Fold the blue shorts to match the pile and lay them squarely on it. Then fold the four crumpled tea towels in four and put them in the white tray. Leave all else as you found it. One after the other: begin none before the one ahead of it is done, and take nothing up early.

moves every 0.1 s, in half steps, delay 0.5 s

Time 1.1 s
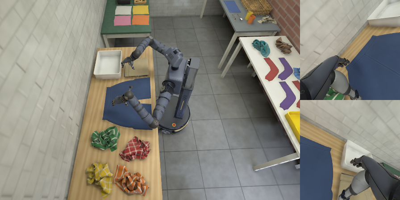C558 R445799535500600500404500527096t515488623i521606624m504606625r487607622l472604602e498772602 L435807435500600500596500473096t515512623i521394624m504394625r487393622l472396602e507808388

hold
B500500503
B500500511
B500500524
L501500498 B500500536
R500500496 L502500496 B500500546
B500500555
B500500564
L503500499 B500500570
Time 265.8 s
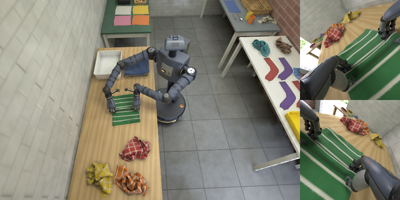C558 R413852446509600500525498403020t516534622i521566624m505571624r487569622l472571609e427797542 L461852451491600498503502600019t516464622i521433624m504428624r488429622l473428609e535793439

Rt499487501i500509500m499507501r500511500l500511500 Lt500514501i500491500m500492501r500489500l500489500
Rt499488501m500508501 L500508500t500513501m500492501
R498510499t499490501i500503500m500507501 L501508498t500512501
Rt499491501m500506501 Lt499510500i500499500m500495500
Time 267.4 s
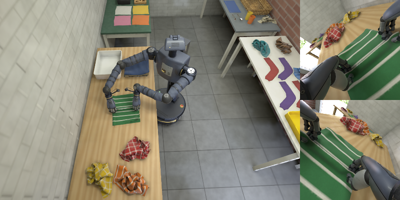C558 R413852446509600500525498403005t517546618i521562623m504569624r487569622l472571609e427797542 L461852451491600499503502600005t517454618i521438623m504431624r488431622l472429609e535793439

Ri500491498m500494499 L500506500t501491496i500510497r500503500l500503500
Rt501510496i500490497m500493499r500498500l501498500 Lt501490496i500511497m500507498r500503500
Rt501511496i500489497r500498500l501498500 Lt501489495l500502500
Rt500511495m500494499r500498500l500497500 Li499511496r500502500l500502500
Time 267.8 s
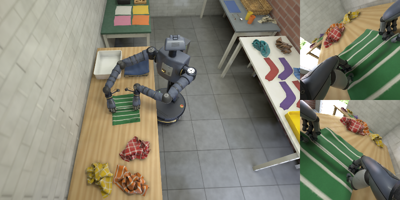C558 R413852446509600500525498403003t517546619i520561623m504566624r487563622l472566609e427797542 L461852452491600499503502600002t517453619i521438624m504435624r488436622l472434609e535793439

Rt500512495i500488496m500494499r500498500 L500504500t501488495i499512496m500505499r500502500l500502500
R497510501i500487496r500498500l500498500 L500506500
Rr500498500 Li499513496r500502500l500501500
Rt500513494m500495499l500499500 L500506500t501488495m501505499l500501500
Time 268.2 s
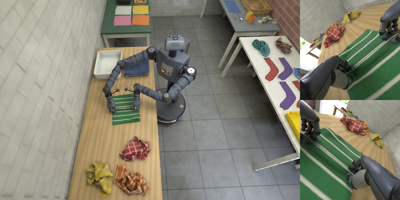C558 R413852446509600500525498403000t518547619i521561624m504563624r487561622l473563609e427797542 L460852452491600499503502600000t517453619i521439624m504439623r488439622l472437609e535793439

Ri499486496r500498500l500499500 Lr500502500
Rl500499500 Lt501487494i500514495l500502500
R499508502t500514493i499486495m500495498l500498500 Li500515495m500505498
Ri499485494m500495498r500499500 Lr500501500
L500506500t501486494
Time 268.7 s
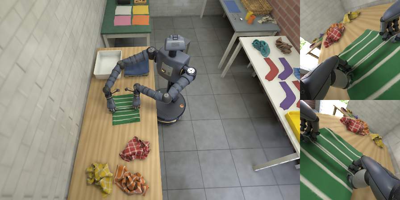C558 R413852446509600500525498403000t518547620i522561625m504560624r487558622l472560609e427797542 L460852452491600499503502600000t517453620i520438625m504440624r488442622l472440609e535793439

hold
Lm500505499r500501500
Li499516494m500506498l500501500
Lt501486493r500501500
Lr500501500
Ri499485495 Ll500501500
R497506501 L500502500
R497496501 L500492500
R497480501t500515493 L500478500
R497462501m500495499r500499500 L501462498t500485493
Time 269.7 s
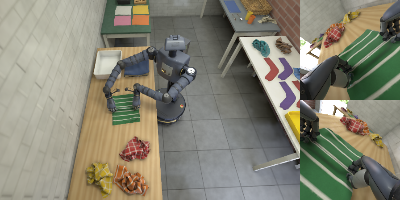C558 R413852446509600500525498403000t518547620i521561625m504559624r487556622l472558609e427797542 L460852452491600499503501600000t518452620i522438625m504442624r488445622l472443609e535793439

R498448499l500499500 L503450499
R500446500 L502446501m501504499r500501500
R498446499t501516492i499484494m501494498r500499500 L502446501i498517494
R497448501 L501448498e502466496
R498450499l500499500 L501452498m500505498l500501500
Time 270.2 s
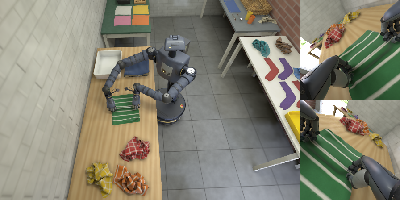C558 R412848446509600501525499403000t518547620i521560625m504559624r487556622l472558609e427795542 L460848452492600499503501600000t518452620i522439625m504443623r488445622l472443609e535791439

R500460500 L502462501t501484492e503470499
R498474499t500517492e499482497 L502476501e500476500
R497490501 L500488500e503486499
R498496499 Li499518494
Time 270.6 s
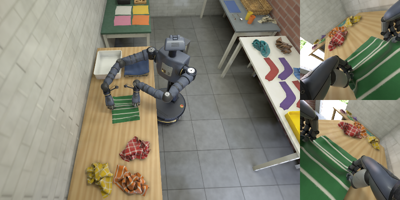C558 R412835446509600501525499403000t518547620i522560625m504558624r488555622l472557609e426791543 L461835451491600499503501600000t517452621i521438626m504443624r488446622l472443609e536784438

Rr500499500 Lr500501500
Rm500494497
Lm501505498l500501500
hold
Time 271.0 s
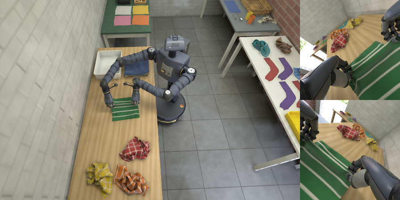C558 R412830446509600501525499403000t518547621i522561626m504558625r488555622l472556609e426787542 L461830452491600499503501600000t517452621i521438626m504444624r488446622l472444609e536779438

R500500500
hold
Lt501483491i498518493
hold
R500490500 L503490499
R500476500 L503478499e503478499
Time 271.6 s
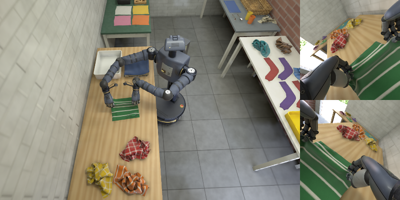C558 R412831446509600501525499403000t518547621i522561626m504558624r488554622l472556609e426788542 L461830452492600499503501600000t518452621i522439626m504444624r488447622l472445609e536779438

R500458500 L502462501e504456502
R502444501 L502448501e504440506
R502436501 L502438501e504436509
R502434501 L502436501e507446508
R500434500 L502438501e507454508
R499436502 L500438500e507448513
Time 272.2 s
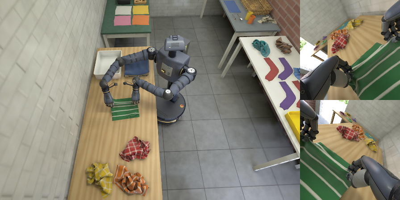C558 R412826446509600501525499403000t518547621i522561626m504558624r488554622l472556609e426785542 L461826452491600499503501600000t518452621i521439626m504444624r488447622l472445609e536775438

R498436504497506501500 L499438497497506501500e513446511
R497436510495514502500 L497438496495514502500e514454507
R494438517493520501500 L496438496493518501500
R492440521494520499500 L492440494494518499500
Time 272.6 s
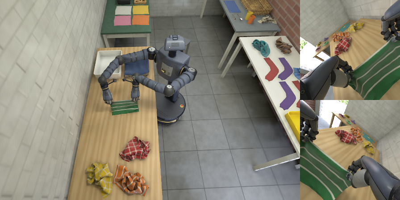C558 R412813446509600501525499403000t518547621i522561626m504558624r488554622l472556609e426779541 L461813452491600499503501600000t518452621i521439626m504444624r488447622l472445609e537763440

R489442526494518499500 L489442490494516499500
R488444528494518499500 L487444489493516501500
R489454526496516500500 L489452490495514502500
R492464521496512500500 L493464492496512500500
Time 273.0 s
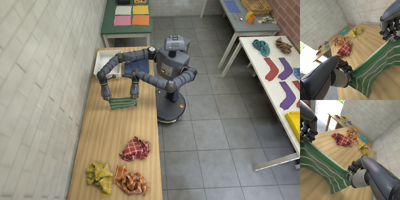C558 R411798449508600496514495401000t518547621i522561626m504558624r488554622l472556609e425773545 L460798451491599496513505599000t518452621i521439626m504444624r488447622l472445609e540753442

R495480511 L496478496
R498492504
hold
hold
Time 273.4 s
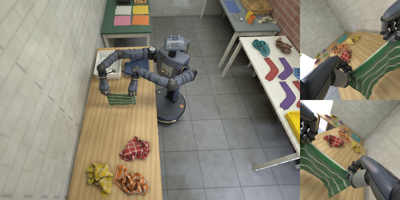C558 R409788453508599492503491400000t518547621i522561626m504558624r488554622l472556609e424769552 L458788449490599493523509597000t518452621i521439626m504444624r488447622l472445609e542749443

L503500499
hold
hold
hold
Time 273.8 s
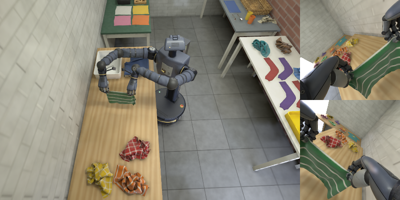C558 R408785455507599490500490400000t518547621i522561626m504558624r488554622l472556609e424769554 L457785448490599492526510596000t518452621i521439626m504444624r488447622l472445609e542748443

hold
hold
hold
hold
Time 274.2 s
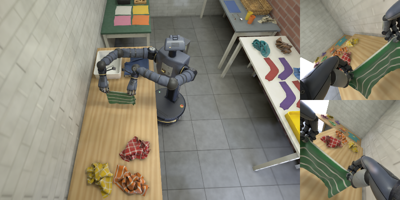C558 R408785455507599490500490400000t518547621i522561626m504558624r488554622l472556609e424769554 L457785448490599492526510596000t518452621i521439626m504444624r488447622l472445609e542748443

hold
hold
hold
hold
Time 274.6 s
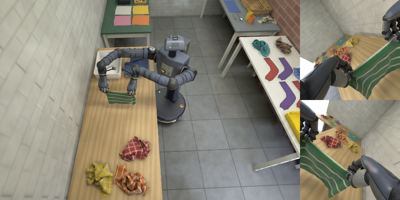C558 R408785455507599490501490400000t518547621i522561626m504558624r488554622l472556609e424769554 L457785448490599492526510596000t518452621i521439626m504444624r488447622l472445609e542748443

hold
hold
B500500499
B500500494
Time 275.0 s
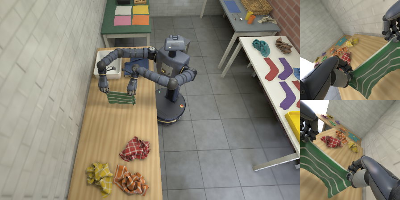C558 R408785455507599490501490400000t518547621i522561626m504558624r488554622l472556609e424769554 L457785448490599492526510596000t518452621i521439626m504444624r488447622l472445609e542748443

B500500486
B500500475
R497500505500502500500 L498500504 B500500465
B500500456
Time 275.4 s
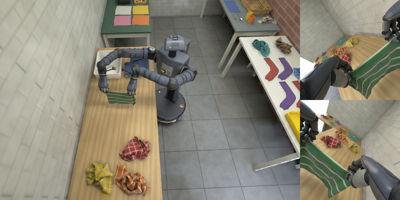C558 R408785455507599490500490400000t518547621i522561626m504558624r488554622l472556609e424769554 L457785448490599492526510596000t518452621i521439626m504444624r488447622l472445609e542748443

B500500448
R499498502 B500500440
R499498502 L501498503500502500500 B500500433
B500500428
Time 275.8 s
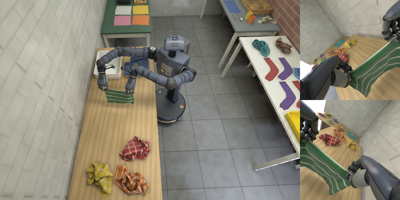C558 R401785468506599490491491401000t518547621i522561626m504558624r488554622l472556609e425769563 L449785457490599493534510594000t518452621i521439626m504444624r488447622l472445609e535748445

R500500504 B500500424
B500500420
L502500501 B500500418
B500500418
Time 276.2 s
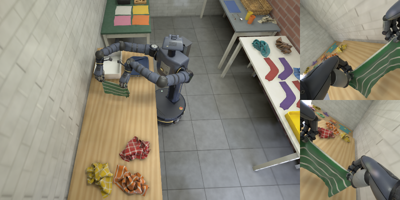C558 R390785493505599489476491403000t518547621i522561626m504558624r488554622l472556609e429769586 L436785475489599495548510587000t518452621i521439626m504444624r488447622l472445609e518748450

B500500420
R500498500 B500500422
B500500425
B500500429
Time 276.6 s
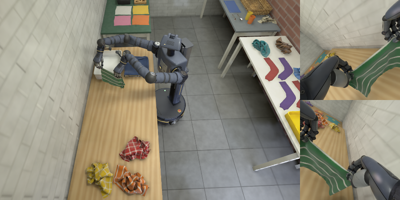C558 R382785540502599488451490413000t518547621i522561626m504558624r488554622l472556609e442769615 L421785511488599498570510571000t518452621i521439626m504445624r488447622l472445609e496748463

L501498498 B500500435
B500500443
B500500451
R500500496 L500500496 B500500460
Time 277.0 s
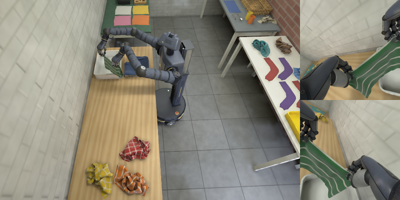C558 R385785581499599488433490427000t518547621i522561626m504557624r488554622l472556609e461769641 L417785543488599501584510553000t518452621i521439626m504445624r488447622l472445609e478748480

B500500469
L500500496 B500500479
R499498497 B500500489
R498498495 L501498494
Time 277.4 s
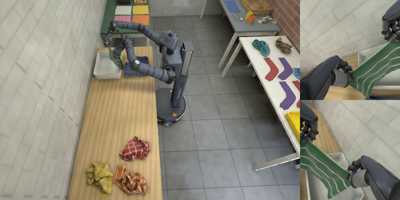C558 R392785606497599488423490437000t518547621i522561626m504557624r488554622l472556609e479769656 L418785564488599503591510540000t518452621i521439626m505445624r488447622l472445609e468748495

hold
hold
L500500500500498500500t500483492
hold
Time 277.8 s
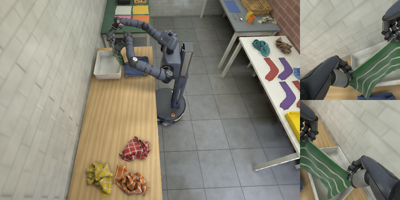C558 R397785618496599488418490443000t518547621i522561626m504557624r488554622l472556609e487769661 L419785574488599504594510534000t518452621i521439626m505445624r488447622l472445609e464748501

hold
Lm500505498r500501500
Lt500483491l500501500
Li499519493
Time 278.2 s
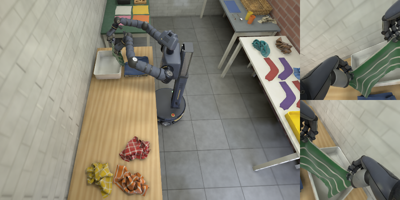C558 R396785617496599489419490443000t518547621i522561626m504557624r488554622l472556609e486769661 L419785573488599504593510534000t518452621i521439626m505445624r488447622l472445609e464748501

hold
hold
hold
hold
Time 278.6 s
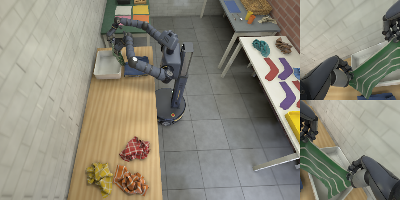C558 R396785617496599489419490443000t518547621i522561626m504557624r488554622l472556609e486769661 L419785573488599504593510535000t518452621i521438626m504445624r488447622l472445609e464748501

hold
hold
hold
R492500498499504502500 L487500496499504502500
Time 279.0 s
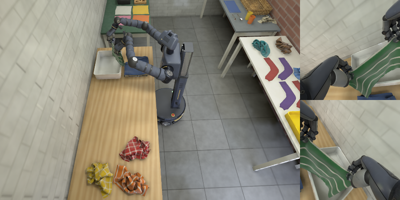C558 R396785617496599489419490443000t518547621i522561626m504557624r488554622l472556609e486769661 L419785573488599504593510535000t519452621i521438626m504445624r488448622l472446609e464748501

R482500496498508504500 L469500491498508504500
R472500493497512505500 L452500485498510504500
R463500493499516506500 L437500482499514506500
R459502493498516508500 L431502481498516508500
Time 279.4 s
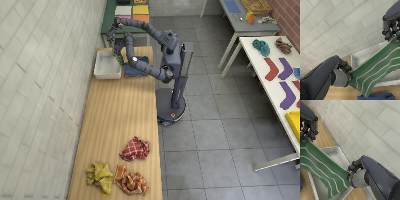C558 R396785617496599489419490443000t518547621i522561626m504557624r488554622l472556609e486769661 L419785573488599504593510535000t519452621i521438626m504445624r488448622l472446609e464748501

R459502493498516508500 L431502481498516508500
R458504495496518507500 L432502484498516508500e494512486
R458504495496518507500 L430502488498516508500e496512491
R457504496498518508500 L431504490497516510500e495514497
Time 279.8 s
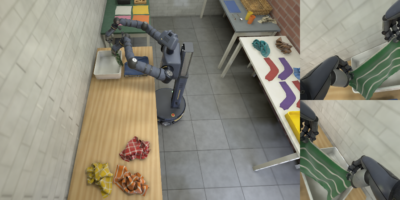C558 R390785616491599488414486451000t518547621i522561626m504557624r488554622l472556609e484769659 L407785570485599503596514526000t519452621i521438626m504445624r488448622l472446609e463750498

R456504498497516510500 L430506492499516511500
R456508498499514511500 L431508495499514511500
R456512498500514509500 L430510497500512509500
R456514498500512509500 L431512499500510509500
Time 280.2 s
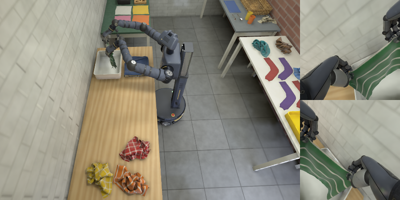C558 R380786614485598487409481463000t518547621i522561626m504557624r488554622l472556609e481769655 L392786567480598503597519514000t519452621i521438626m504445624r488448622l472446609e461753496

R453516499499512511500 L432516497499510511500
R453520499499512511500 L434520498499512511500
R456526498497512510500e484506474 L435526497499512511500
R459536497499512511500e485512477 L441536497501510512500e495532524
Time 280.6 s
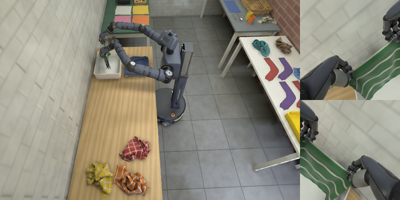C558 R371788614478597488407475472000t518547621i522561626m504557624r488554622l472556609e477769650 L379788566475597504597524505000t519452621i521438626m504445624r488448622l472446609e460758498

R462544499499512511500 L452546498501508512500e496532518
R470556498498508508500 L464556500499504511500
R478562500499502506500 L475564501
R487554500500500504500 L486554502500500504500e496540504
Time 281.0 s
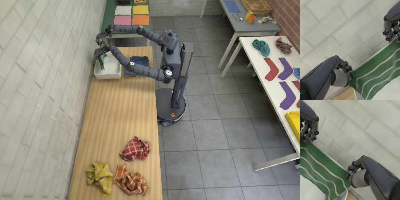C558 R360793614469595489407468481000t518547621i522561626m504557624r488554622l472556609e473771644 L363793565469595506595531496000t519452621i521438626m504445624r488448622l472446609e459765504

R493540501 L496538500e496532496
R497518501 L499520497501500503500e496518496
Le498506499
hold
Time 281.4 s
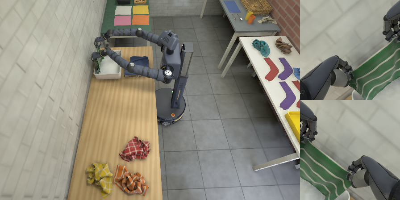C558 R354804613464593490408463485000t518547621i522561626m504557624r488554622l472556609e471778641 L356804565464593506593536493000t519452621i521438626m504445624r488448622l472446609e458772507

R502500501 L502498501
hold
hold
hold
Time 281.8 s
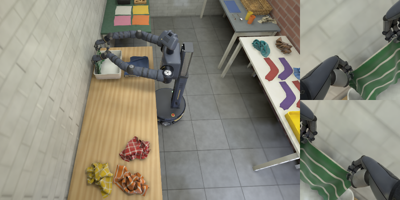C558 R353809613463592490409462486000t518547621i522561626m504557624r488554622l472556609e470780640 L355809565463593507592538493000t519452621i521438626m504445624r488448622l472446609e457777507

hold
hold
hold
hold
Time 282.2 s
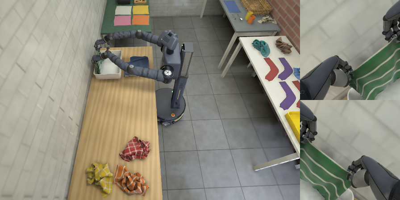C558 R353809613463592490409462486000t518547621i522561626m504557624r488554622l472556609e470780640 L355809565462592506592538493000t519452621i521438626m504445624r488448622l472446609e457777507

R506506501501500503500 L506506501501500503500
R515516501500502504500 L515514501500500504500
R524526501500502504500 L524524501500500504500
R531530500501500507500 L531530500500500504500
R536532500 L536532500
R538532501e525506539 L538532501
R538530501 L537530503500500500500
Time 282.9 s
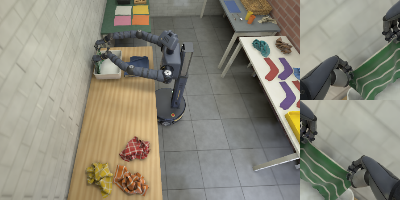C558 R354811614462592491409461486000t518547621i522561626m504557624r488554622l472556609e472781643 L357811565461592506592539493000t519452621i521438626m504445624r488448622l472446609e457777504

R538530501 L536530500
R536532500500500496500 L536530500500500496500e498506481
R535530502499500493500 L535532502501500494500e500502487
R533532501500500491500 L533532501500500491500
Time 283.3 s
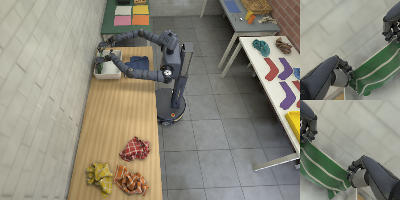C558 R362818614459591491410458486000t518547621i522561626m504557624r488554622l472556609e477783652 L365818565459591506591542493000t519452621i521438626m504445624r488448622l472446609e456779496

R533534501500498491500e513508515 L533534501500500491500
R533528501500498491500e516494517 L533528501500502491500
R535532502500500491500e515502514 L536532500500502491500
R533532501501500489500 L533532501501500489500e498516490
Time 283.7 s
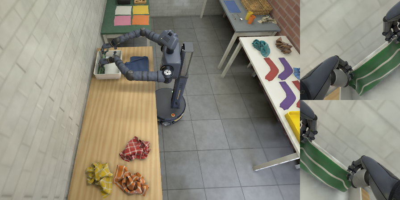C558 R369824614461592491409460486000t518547621i522561626m504557624r488554622l472556609e482785658 L371824566460592507591540493000t519452621i521438626m504445624r488448622l472446609e456780492

R533532501499498488500 L531530500500500487500e500516491
R533536501500498487500 L533536501500502487500e500516491
R531528500500498487500e511494510 L532528503500502487500e500504491
R535532502501498485500 L535532502500502487500
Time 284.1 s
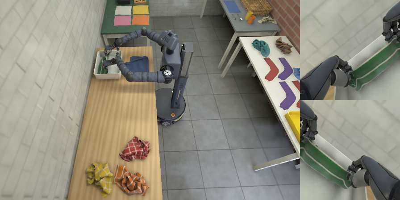C558 R377831614467594491407466485000t518547621i522561626m504557624r488554622l472556609e485787662 L379831566467594507594534493000t519452621i521438626m504445624r488448622l472446609e456782489

R533530501500500487500 L533532501500502487500
R531534500500500487500 L531534500500500487500
R529534501501498489500 L529534501501500489500
R521528502500498491500 L522528500500500491500
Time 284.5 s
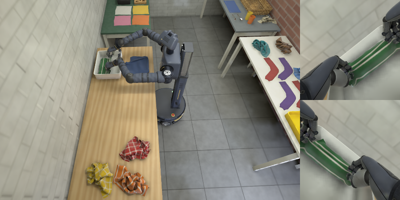C558 R385839615477597491404476484000t518547621i522561626m504557624r488554622l472556609e488788664 L387839566477597508597524492000t519452621i521438626m504445624r488448622l472446609e456784488

R518520500501500494500 L518520500501502494500
R509512500
hold
R500500500 L500500500
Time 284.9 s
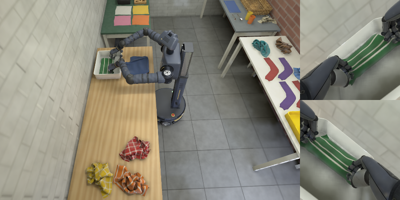C558 R392846615486599491403484483000t518547621i522561626m504557624r488554622l472556609e489789666 L394846567485599508598515492000t519452621i521438626m504445624r488448622l472446609e456787487

hold
hold
R503500499t500509496i499488496m500497499r500502500l500502500 Lt499491496i499515495m500502499r500498500l500497500
R504500500499500497500t498495501i499495498m500502500r500506500l500506500 L503500499t497505501i500506498m500496501r500493500l500494500
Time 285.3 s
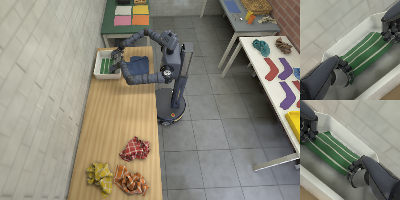C558 R393848615487599491402486484000t518547621i522561626m504557624r488554622l472556609e490790666 L395848567487599509599514491000t519452621i521438626m504445624r488448622l472446609e456789486

R506500501t498486503i499501499m500505501r500508500l500507500 L505500498499500497500t496516503i500500499m500493501r500492500l501493500
R506498501499498497500t497484504i499502500r500507500l500506500 L507500499t496516503i500501499m500494501r500493500l500493500
R507498499t498476502i500512500m500513501r500512500l501510500 L507500499499498497500t497523503i500490500m500488501r500491500l501491500
R507496499501500498500t499485501i500511501l500509500 L509500500t499515501i500489500m500489500r500491500l500491500
R509496500501500498500t500492500m500508500r500508500l500509500 L509500500501500498500t500509500r500490500l500491500
R509498500499500497500 L507498499l500493500
